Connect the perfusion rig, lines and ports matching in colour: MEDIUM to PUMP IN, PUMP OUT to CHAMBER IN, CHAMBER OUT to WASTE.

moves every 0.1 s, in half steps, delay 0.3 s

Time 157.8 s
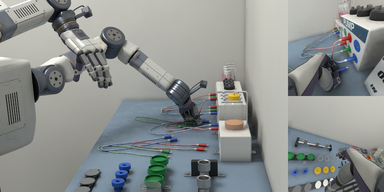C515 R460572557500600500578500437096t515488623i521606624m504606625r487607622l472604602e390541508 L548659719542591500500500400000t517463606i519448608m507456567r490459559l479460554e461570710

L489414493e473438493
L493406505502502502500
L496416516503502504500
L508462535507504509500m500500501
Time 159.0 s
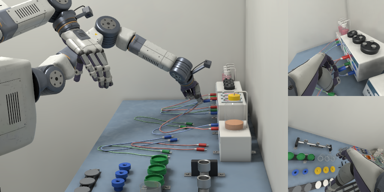C515 R461573557500600500578500437096t515488623i521606624m504606625r487607622l472604602e390541508 L550638722536593505498506400000t517463606i519447608m507456567r490459559l479460553e458559708

L500502500
hold
hold
hold
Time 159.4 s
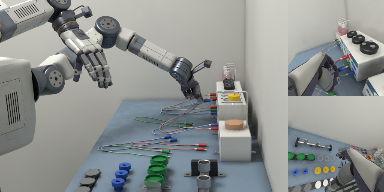C515 R460572557500600500578500437096t515488623i521606624m504606625r487607622l472604602e390541508 L550638722536593504497506400000t517463606i519447608m507456567r490459559l479460553e458559708

hold
L512504497
L523508495
L521508495
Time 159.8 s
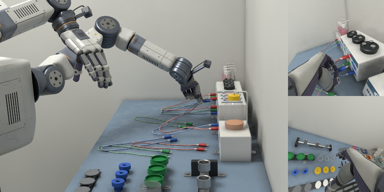C515 R460572557500600500578500437096t515488623i521606624m504606625r487607622l472604602e390541508 L550638722536593504497506400000t517463606i519447608m507456567r490459559l479460553e458559708

L514502498
L516498498
L521498496
L514502498
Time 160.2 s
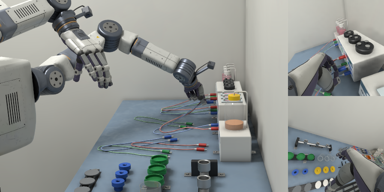C515 R460573557500600500578500437096t515488623i521606624m504606625r487607622l472604602e390541508 L554640721536593504497506400000t517463606i519447608m507456567r490459559l479460553e460563708

Li500504498m500500499
Lt501496498r499499499l500499500
Lt502495497i501505497m500499498l500499499
Lt502494497i501506497m500499498r500499498
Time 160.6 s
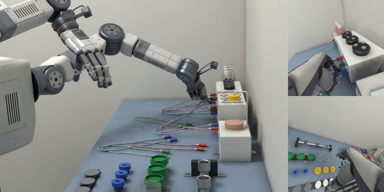C515 R460572557500600500578500437096t515488623i521606624m504606625r487607622l472604602e390541508 L556640721536593505497506400000t516463606i519448608m507456567r490459559l479460553e462566708

L506496499m500499498r500499498l500499498
L510490497m500500498
L515486494t502493496i501507496
L519488492r500499499
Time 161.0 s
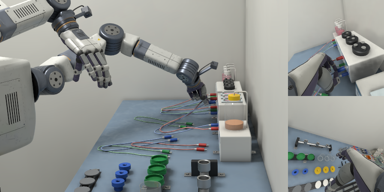C515 R460572557500600500578500437096t515488623i521606624m504606625r487607622l472604602e390541508 L556640721536593505497506400000t516463606i519448608m507455565r490458558l478459553e462566708

L523494493
L527498491
L525502493
L523500493
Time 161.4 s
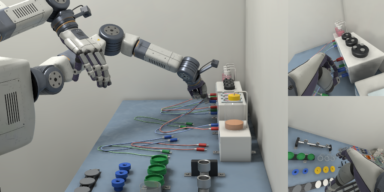C515 R459572557500600500578500437096t515488623i521606624m504606625r487607622l472604602e390541508 L557638721536593505498506400000t516462606i519447608m507455563r490457556l478458551e462567708

hold
L517498496
L510498499
L504500502
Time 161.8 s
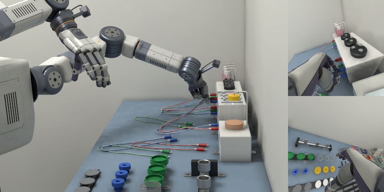C515 R459572557500600500578500437096t515488623i521606624m504606625r487607622l472604602e390541508 L558638721536593505498506400000t516462606i519447608m507456563r490457556l478458551e463569708

L500500504
L498500502
hold
Lt501495498i501505497m500499499
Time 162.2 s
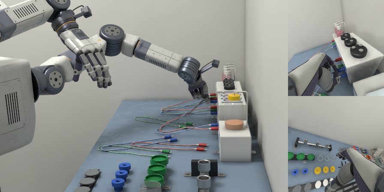C515 R460572557500600500578500437096t515488623i521606624m504606625r487607622l472604602e390541508 L557638721536593505497506400000t516462606i519447608m507456563r490457556l478458551e463567708

Lt501497498i501503498m500500501r500501501
Lm500500502r500501502l501501501
L500500500t501496498i501504498l501501502
L502500498
Lt501498499i500501499m500501503r500500502
Lt501502500i499495500m499500506r500500503l500500502
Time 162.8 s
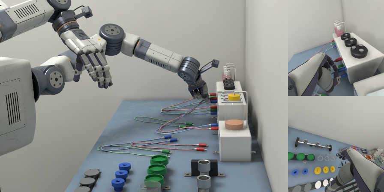C515 R460573557500600500578500437096t515488623i521606624m504606625r487607622l472604602e390541508 L557638721536593504497506400000t517463606i519448608m507455564r490458557l478458551e462567708

Lt501505501i499491500m499500506r500502506l501502506
Li498491500m500500503r500501504
Lt500505500i499494500m500500502l500501504
Lm500500502r500500502l500500502
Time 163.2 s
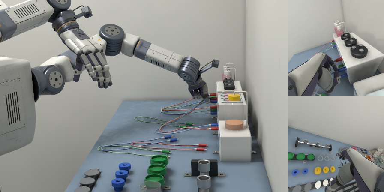C515 R460572557500600500578500437096t515488623i521606624m504606625r487607622l472604602e390541508 L557638721536593505497506400000t517463606i519447608m507456568r490458559l479459553e462567708

Lt500501499
L498496500m500500502e500490496
L490480501t500499500r500501501
L476460501500502500500i500501500
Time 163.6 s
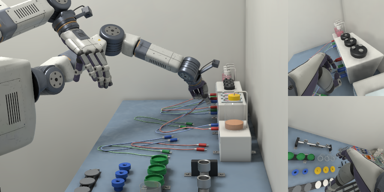C515 R460572557500600500578500437096t515488623i521606624m504606625r487607622l472604602e390541508 L558638721536593504497506400007t517468606i518438608m506456572r490459564l479461559e462567708

L448460498498510498500m500500501
L424470495498520498500
L415486490496530498500
L421498484494534499500
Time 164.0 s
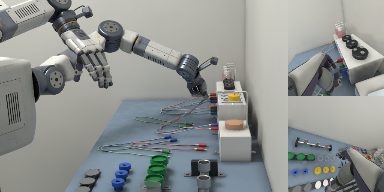C515 R460573557500600500578500437096t515488623i521606624m504606625r487607622l472604602e390541508 L555634721536593504496506400007t518468606i518437608m506456573r490460566l479461560e460562708

L428504479492538499500
L430504477494538497500
L426508477494538497500
L426520477494534497500
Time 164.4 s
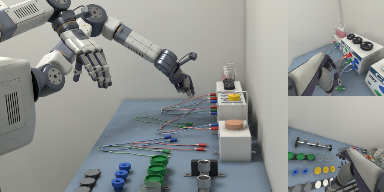C515 R460572557500600500578500437096t515488623i521606624m504606625r487607622l472604602e390541508 L539630718538592495477504403006t518468606i518438608m506456574r490460566l479461560e444547710

L445554485496526500500
L475586493496518500500
L496592498498510500500
L502574498
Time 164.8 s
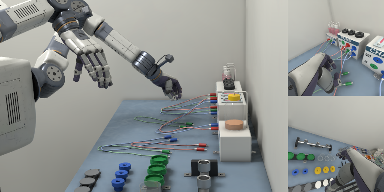C515 R460572557500600500578500437096t515488623i521606624m504606625r487607622l472604602e390541508 L524632713537591481452501412006t518468606i518438608m506456574r490460566l479461560e428542713

L500538500
L498510500
hold
hold
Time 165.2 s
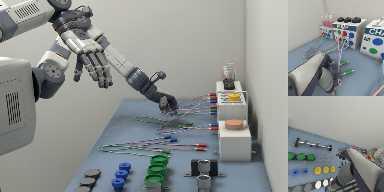C515 R461573557500600500578500437096t515488623i521606624m504606625r487607622l472604602e390541508 L521649711536590476445500417006t518468606i518438608m506456574r490460566l479461560e428554720

hold
hold
L509510493503488506500
L520520484505476511500
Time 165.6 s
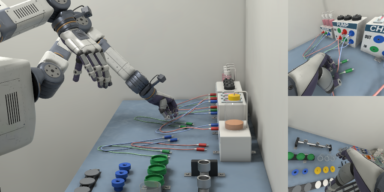C515 R460572557500600500578500437096t515488623i521606624m504606625r487607622l472604602e390541508 L520651711536590477445500417006t518468606i518438608m506456574r490460566l479461560e429555720

L525530481506472513500
L524534483506474513500
L514532488505484509500
L507526495502492502500
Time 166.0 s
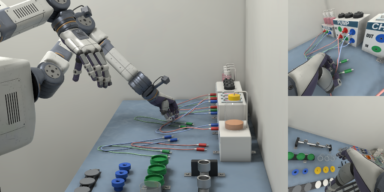C515 R460572557500600500578500437096t515488623i521606624m504606625r487607622l472604602e390541508 L522653710534592481452500412006t517468606i518438608m506456574r490460566l479461560e434556719

L500516498
hold
hold
Lt500496500i500499501
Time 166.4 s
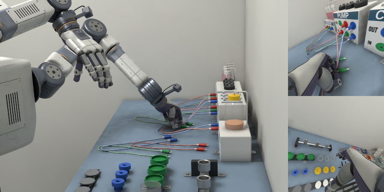C515 R460572557500600500578500437096t515488623i521606624m504606625r487607622l472604602e390541509 L526659708531595488464500407006t517468606i518438608m506456574r490460566l479461560e443562718

hold
hold
Lt500498500
hold
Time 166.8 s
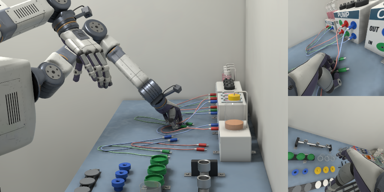C515 R460572557500600500578500437096t515488623i521606624m504606625r487607622l472604602e390541508 L526659708531594489464500407005t517467606i518438607m506456574r490460566l479461560e444563718

Lt500499500
Lt500502499i499501500
Lt500500498i500503499m500500498r500499498l500500498
Lt500498500i500504501m500501500r500499500l501500500
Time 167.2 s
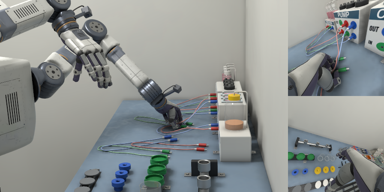C515 R460572557500600500578500437096t515488623i521606624m504606625r487607622l472604602e390541508 L526659708531594489464500407002t518464606i518438607m506456574r490460566l479461560e444563718

Li500499501r500500501l500500501
Lm500500501l500500501
hold
hold
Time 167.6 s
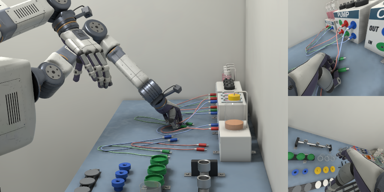C515 R460572557500600500578500437096t515488623i521606624m504606625r487607622l472604602e390541508 L526660708531594488464500407001t518464605i518439606m506456573r490459565l479461559e444563718

Lt500504500
Lt500501499i500501501r500500499l500500499
Lt500499501i500503502r499500500l501500500
hold
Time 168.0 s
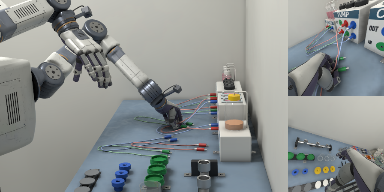C515 R460572557500600500578500437096t515488623i521606624m504606625r487607622l472604602e390541508 L526660708531594488464500407000t518462606i518438606m506456574r490460566l479461560e444563718

Lt500497501i500501502
Lt500501500i499498501
Lt500501499i500501500r500500499l500500499
Lt500498498i500504499m500500497r500500497l500500498
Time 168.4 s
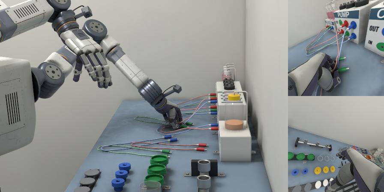C515 R460572557500600500578500437096t515488623i521606624m504606625r487607622l472604602e390541508 L526659708531594489464500407000t518462607i519440607m506456574r490460566l479461560e444563718

Lt500497498i500505499l500500497
Lt500497500i499498501m500500501r500500501l500500501
Lt500501500i500499501
Lt500499499i500501500m500500501r500499501l500500501
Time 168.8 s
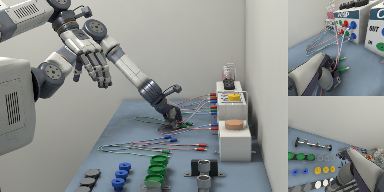C515 R460572557500600500578500437096t515488623i521606624m504606625r487607622l472604602e390541508 L526659708531594489464500407000t518462606i519440607m506456573r490460565l479461559e444563718

Li500503500m500500497r500499497l501500498
Lt500498499i500504500r500500497
Lt501498499i501504499m500500497r500500497l501499497
Li500502500m500500497r500500497
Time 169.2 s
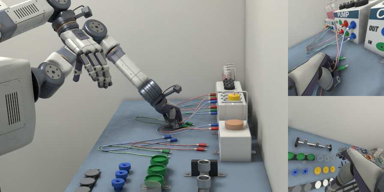C515 R460572557500600500578500437096t515488623i521606624m504606625r487607622l472604602e390541508 L526660708531594488464500407000t518461605i519441606m506456574r490460566l478461559e444563718

Li500502500m500500497l500500498
Lt500498499i500502500m500500497r500500497l500500498
Lt500497499i500503499m500500497l500500498
Lm500500497r500499497l501499498
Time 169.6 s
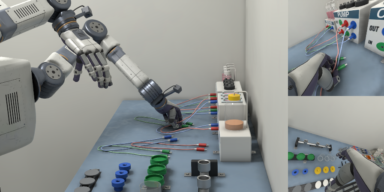C515 R460572557500600500578500437096t515488623i521606624m504606625r487607622l472604602e390541508 L526660708531594488464500407000t518459605i519443606m507456570r490460562l479460556e444563718

Lt501496499i501504499m500500497l501499498
Lm500499498r500499498l500499498
Lm500499498r500499498
Ll500499499
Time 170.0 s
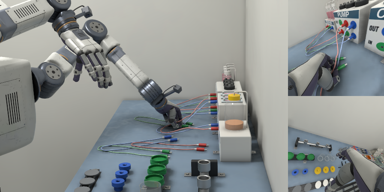C515 R460572557500600500578500437096t515488623i521606624m504606625r487607622l472604602e390541508 L526660708531594488464500407000t518459605i519443606m507456566r490460559l478460554e444563718

Lr500499499l500499499
hold
Lt500500499i500502499m500500502r500500501l501501501
Lt500507502i499497501m500501507r500501504l501502505
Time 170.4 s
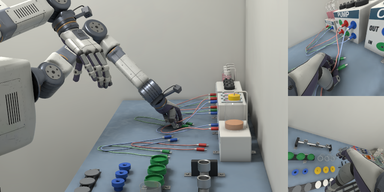C515 R460572557500600500578500437096t515488623i521606624m504606625r487607622l472604602e390541508 L526660708531594488464500407000t518459605i519443606m507455563r490458557l478459552e444563718

Lt499512502i498493501m500500508r500502508
Lt499512503i498492502
Lt500508501i498492502m500500505
Lt500504500i499494503r500500502l500500502
